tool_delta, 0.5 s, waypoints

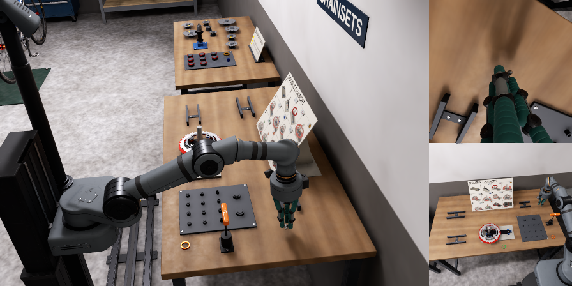R 192 1025 997, 6 100 0, -27 1 -96, 16. Base. Camera 1070, -3 57 82, 100 5 0

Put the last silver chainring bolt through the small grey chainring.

R475510488501499500496 B500500500
